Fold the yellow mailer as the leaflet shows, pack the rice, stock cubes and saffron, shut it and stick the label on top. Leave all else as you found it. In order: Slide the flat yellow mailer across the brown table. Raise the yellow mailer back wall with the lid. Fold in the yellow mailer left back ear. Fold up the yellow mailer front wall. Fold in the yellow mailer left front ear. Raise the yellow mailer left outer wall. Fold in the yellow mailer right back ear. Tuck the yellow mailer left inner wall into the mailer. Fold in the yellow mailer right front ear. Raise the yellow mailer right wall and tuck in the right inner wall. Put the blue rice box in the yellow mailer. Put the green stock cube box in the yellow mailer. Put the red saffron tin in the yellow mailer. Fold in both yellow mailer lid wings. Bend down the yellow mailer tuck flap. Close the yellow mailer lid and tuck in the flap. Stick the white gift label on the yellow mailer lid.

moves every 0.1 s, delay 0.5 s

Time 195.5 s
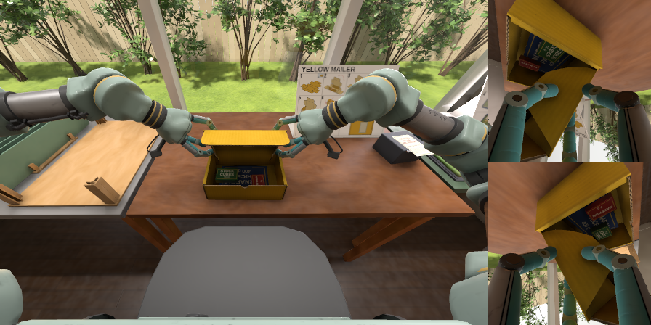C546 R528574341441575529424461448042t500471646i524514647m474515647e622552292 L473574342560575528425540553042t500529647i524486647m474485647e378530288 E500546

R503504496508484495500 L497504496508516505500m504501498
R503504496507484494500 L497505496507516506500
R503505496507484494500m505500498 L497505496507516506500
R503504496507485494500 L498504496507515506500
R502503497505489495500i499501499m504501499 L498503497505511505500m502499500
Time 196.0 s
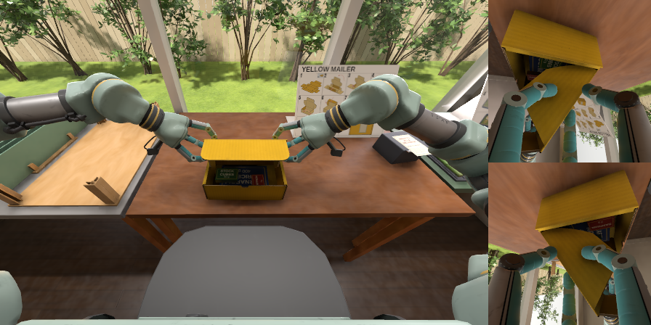C546 R529576340439575526435471430041t500471646i525514647m475513646e623553291 L472576340561575525436529571042t500529647i525486647m475486647e377531287 E500546

L499501498i501500500
Ri501500500m503502500 Li501501500m501499500
Lm501499500
Rm502503500
R500499498 Lm501498500
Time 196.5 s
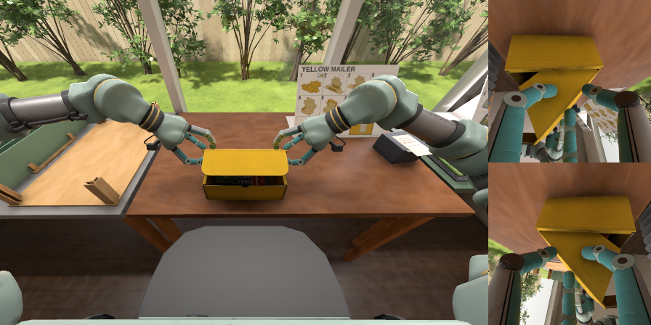C546 R531579338440578520451484414040t500471646i524515647m477512646e623552290 L470579339560578519452516586040t500529647i524485647m476487646e377532287 E500546

R502491500m501503500 Lm500498500
R505477503499501498500
R504470509497504495500m501503500
R500474514494508490500m498500500 Lm500498501
R494485518491511487500 Lm500498501
R491492520490513484500
R490495520490514484500
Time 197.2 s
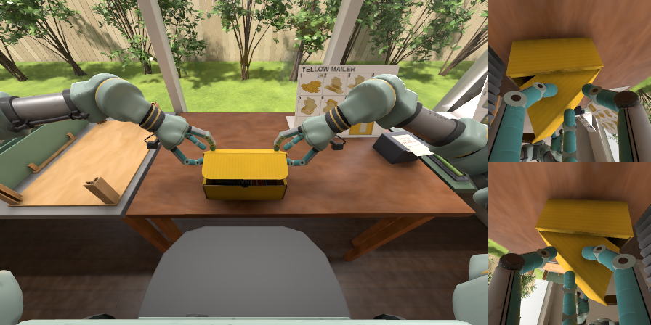C546 R531577338441579519452485414041t500471646i525515647m478515646e623550291 L470579339559578518453515587041t500529647i525486647m476486646e377531288 E500546

R489496519490514483500
R484499518490514483500
R476504517490514483500
R469509515490514483500
R465511515491514483500
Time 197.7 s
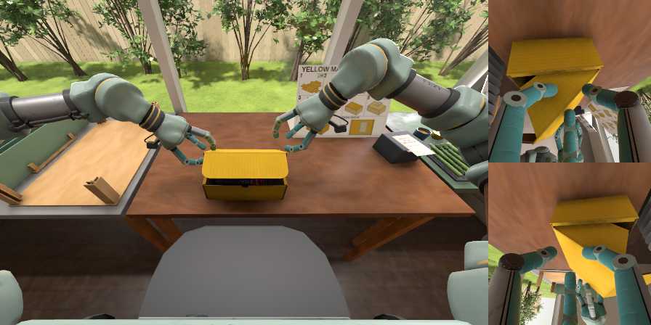C546 R530571345458589517438485423042t500471646i525515647m476515646e612539300 L470579339559578518453515587042t500529647i525486647m475485647e377531288 E500546

R464512514491514483500
R464512514491514484500
R467514509492511487500
R472516502495507491500
R480517496 L497488499t500498499i497501499m503501499
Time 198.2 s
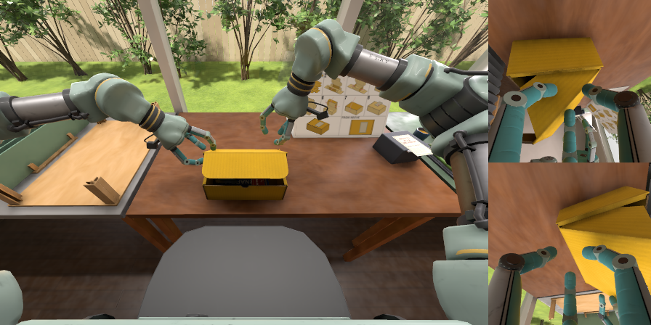C546 R522573352483598509422491438042t500471646i525515647m476515646e591528312 L470579339559578518453515587042t500529647i525486647m475485647e377531287 E500546

R488516492 L490469500t500492497i490505496m511506496
R494511492 L488456498501501502500t500485494i482510492m520511491
R498506494 L492455493504503506500t500477490i473516484m529516483
R499503496m499499501 L503465485506506511500i479513488m522513487
R500502498500500501500 L512476480508508516500t500509506i510495508m490494508
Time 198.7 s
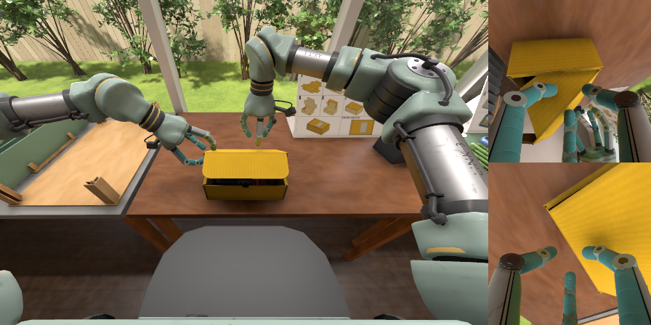C546 R510579356500600500413500450042t500471646i525515647m476515646e571525317 L470579338559578518453515587042t500529647i525486647m474485647e378531287 E500546

Ri503504501 L519483476509509519500t500509508i510493510m489493510
Ri504505502 L522487475510509520500t500509505i508493506m491494507e527459509
Ri504506502 L522487474511509520500t500493498i492504497m508504497
L522487473511509520500t500497500i499500501m501500501
Ri505507502 L525490472511509520500t500495501i499501502m502501502
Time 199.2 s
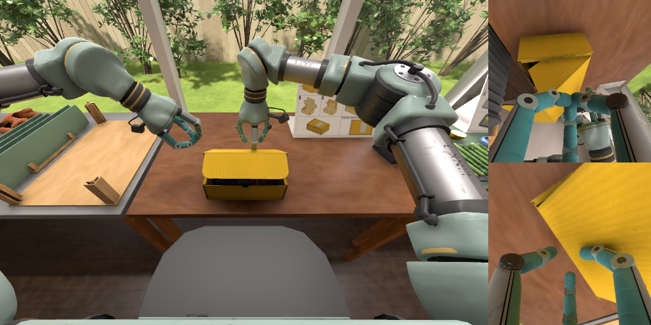C546 R508582354501600500413501450040t500471646i523511645m475515647e568528318 L468564336553583520457506590001t500511641i507498639m494498639e379522285 E500546

Ri505507503 L532496471511509521500t500498501i502499502m498499502
Ri506508503 L539501471510509521500t500489496i491505494m510505494
L545505470510509520500t500498500i498501499m503502499
Ri506508503 L547507469510509520500t500493497i490506495m510506495
Ri506508502 L548508467511509520500t500501502i503498503m497499503
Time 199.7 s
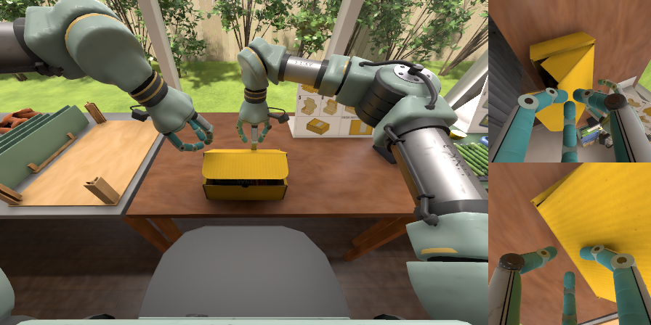C546 R508582354500600500413500450040t500471646i523512645m475514647e568528318 L476560326531591527470482594012t500515646i512493646m489493646e390505288 E500546

Ri507508502 L550510471510508517500t500498502i500500503m500500503
Ri507509502 L554513477507506513500e589482504
L547513486504504508500t500496500i497501501m503502501e571493504
L531510492t500496500i495503500m504503500
Ri508507502 Lt500494497i494504496m507504496
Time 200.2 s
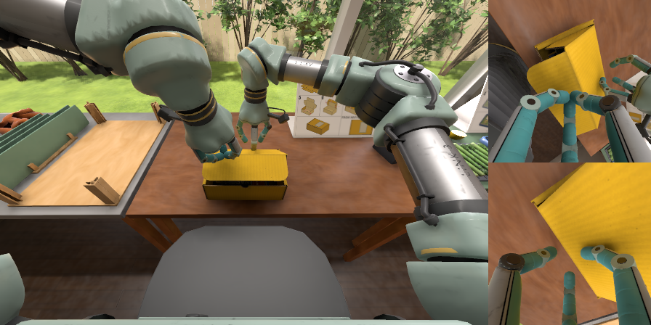C546 R508582354500600500413500450041t500471646i524513646m475514647e568528318 L492562314509592538490463592000t500508645i507496644m493496644e419488294 E500546

Lt500494497i494503496m506504496
Ri508506503 Lt500494497i494504496m507504496
Ri508505503
L499500500
L499506501
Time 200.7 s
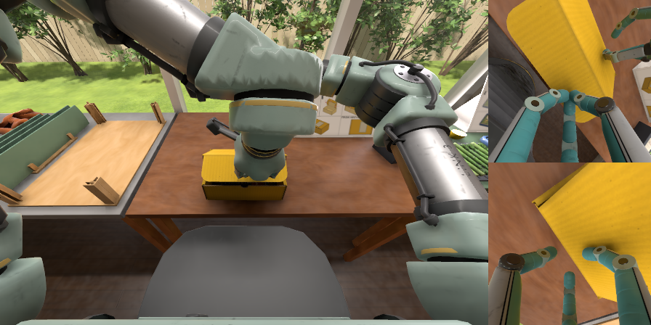C546 R507582354500600500413500450042t500471646i524516646m475514647e567528318 L507566309499590544500456590000t500507648i507496648m493496648e444483294 E500546

Ri507504502 L498514504502500500500
L498521505506500500500m506504497
L498524506512500500500i494503497
Ri507503501 L499524507516500500500
L499523510519500500500t500495497
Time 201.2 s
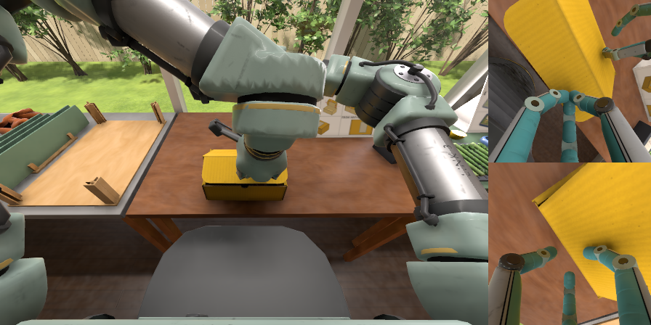C546 R507582354500600500413500451043t500471646i525516647m475514647e568528318 L508566309500590544500456590000t500506647i507496647m494496647e446483295 E500546

Ri506502501 L500521514519500500500
L500518516518500500500t500486492i482511488m518511487
Ri505501501 L500512513512500500500t500477484i471518475m530518474
Ri504501501 L500506508507500500500t500471479i466521467m535522465
Lt500472480
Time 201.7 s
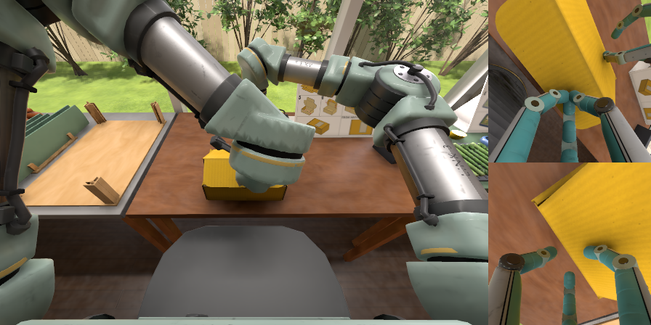C546 R507583354500600500413500451044t500471646i527517647m475514647e568528318 L507576312500582557500443582000t500506647i507495647m494495648e454486297 E500546

Ri503500500 L500501501m534522466
R500501497i502500500 L500507499
R500503496i501499500 L500515498
R500504495 L500518497t500479485i472518475m529519474
R500504496i500499500 L499517497t500485490i479514483m522514482
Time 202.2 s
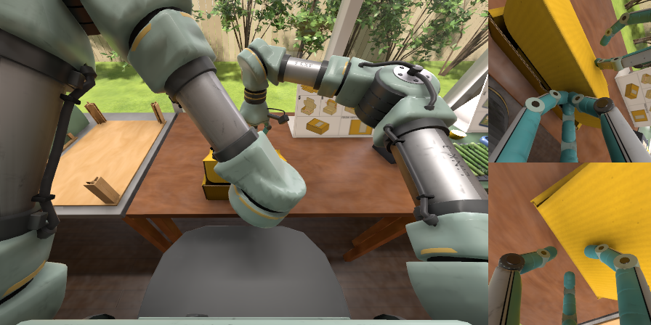C546 R507583354500600500413500450044t500471646i528517648m475514647e568528319 L507580317500572570500430572000t500503645i505495646m495495647e463488297 E500546

R500505496 L499512496t500492494i487509490m514510489e509508504
R500505496 L499510495t500498498i495504497m506505496e508506503
R500505496i501500501 L499506495499500500500t500500499i497502498m503503498
R500505497i501500501 L499501494i497502498
R499505497 L499487490
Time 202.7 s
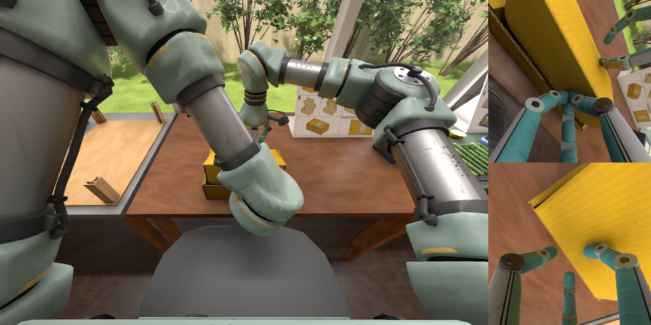C546 R507584353500600500413500450043t500471646i527515647m475514647e568529319 L507585316500572570501430572000t500503645i505495647m495494647e467491299 E500546

R499505498i503501502 L499474486498500500500m504503497
R500505498 L497466490495500500500
Ri504503503 L495468498491500500500
Ri505503503 L491478509485500500500
L489488516480500500500
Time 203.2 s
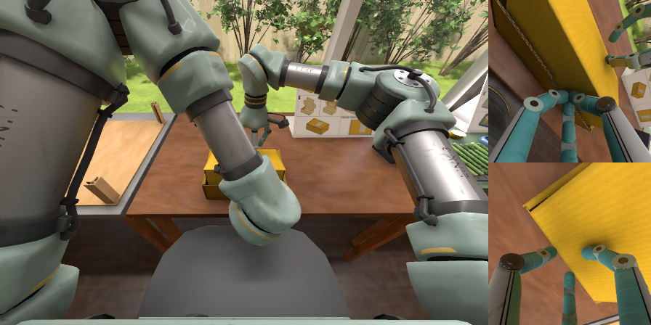C546 R507585352500600499413499450041t500471646i524513645m475514647e569530319 L507587314500572569500431572000t500506646i507495647m494495647e469492299 E500546

Ri507504503 L487495520476500500500
Ri508504503 L487498521475500500500e447517515
L487498521475500500500
R500501499i508505503 L488499519476500500500i496502498
R501494499 L491507511483500499500
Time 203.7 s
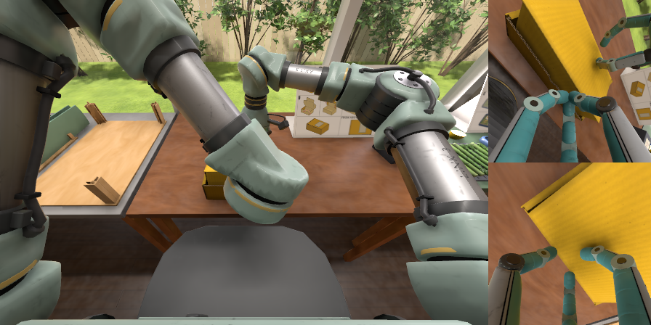C546 R508586352500600499413499451040t500471646i522513645m475514647e569530319 L505577314500581559500441581000t500506646i507495646m493495647e453487298 E500546

R503486499i508505503 L495516502
R504478498i508505503 L498523495
R505473498i501501500 L500526492
R505472498i496498498 L500528492i496502498m505502498
R505474499i495497498 L500527494
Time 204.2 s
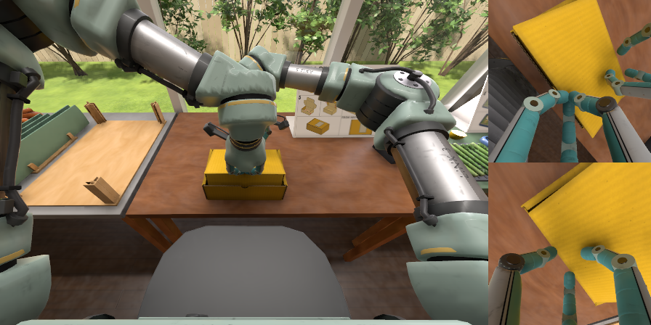C546 R508586352500600499413499451041t500471646i523513646m475514647e570530319 L500577320499595531500469595000t500506646i507495646m493495647e438492302 E500546

R504480499 L500520496
hold
Ri499499500
L499501499
L497489497m504500499
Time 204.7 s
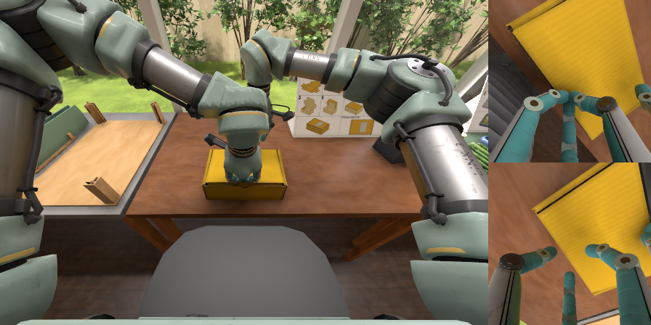C546 R509577351500600500413500450044t500471646i527516647m475514647e571524317 L500588319500596526500474596000t500506646i507495646m494495647e437500307 E500546

L494475495
L492461492t500497498
R499498498 L492455491500500500500
L495466492e490480485
L497480496
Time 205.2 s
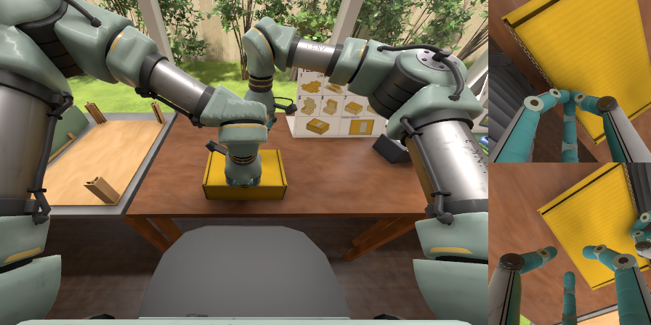C546 R510574351500600500413500450042t500471646i526515647m475514647e571522316 L500589318500596526500474596000t500507646i507496646m494496647e437501308 E500546

hold
hold
hold
Lt500497499
hold
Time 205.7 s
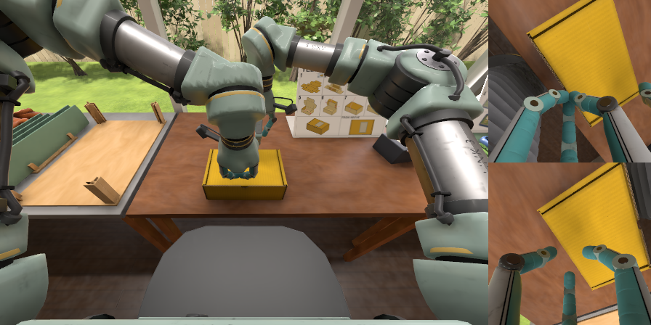C546 R510574351500600500413500450042t500471646i526515647m475514647e571522316 L497576316500596526500474596000t500507645i507495646m494495647e432493302 E500546

hold
R500498499 Li495502498
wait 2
R500498498 B501499497
B503495489
Lt500497499 B506489477
B509482464
B511475451
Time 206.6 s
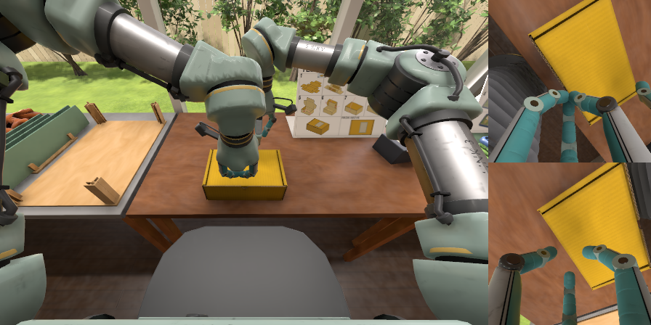C546 R510574351500600500413500450042t500471646i526515647m475514647e571522316 L497576316500597526500474597000t500506646i507495647m494495647e432492301 E500546

B514470440
B516466431
B517462424
Lt500497499 B518459419
B518458416
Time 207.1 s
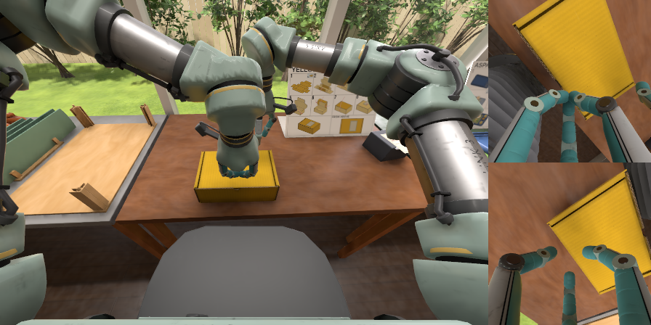C546 R511574351500600500413500450042t500471646i526515647m475514647e575522316 L498576316501597526500474597000t500506646i507495647m494495647e436492304 E500546

B519458415
Lt500496498 B518458417
Lm505502497 B518460420
B516463426
B515467433
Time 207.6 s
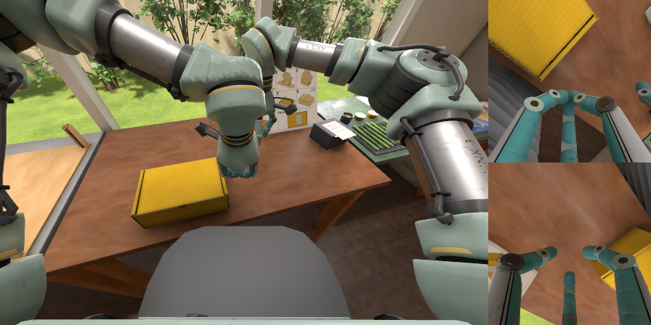C546 R510574351500600500413500450042t500471646i526515647m475514647e571522316 L497576316500597526500474597000t500506646i507495647m494495647e433492301 E500546

B513472443
B511477454
B508483466
B505490479
hold
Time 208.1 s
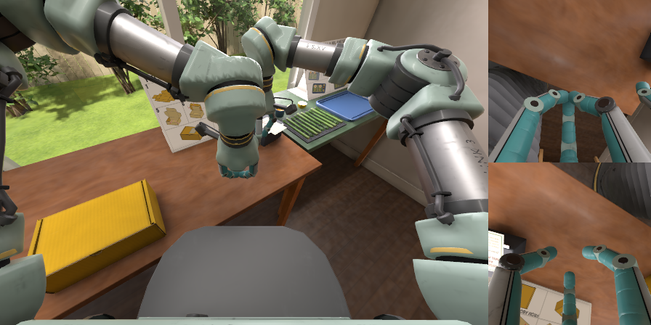C546 R510574351500600500413500450042t500471646i526515647m475514647e570522316 L497576316500597526500474597000t500506646i507494647m494494647e432492301 E500546

hold
hold
hold
hold
hold
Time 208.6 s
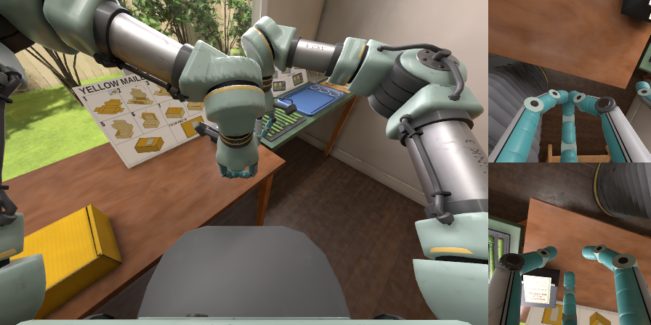C546 R510574351499600500413499450042t500471646i526515647m475514647e570522316 L497576316500597526500474597000t500506646i507494647m494494647e431492301 E500546

hold
hold
R499500501505494500500t500501500i498499500m502499500 L486496502501499500500
R499501504510488499500t500505500i495497500m505497500 L473494506501498500500t500499499i497501498m503501498
R499502506514483499500 L461492509502496500500t500507500i504498500m496497500
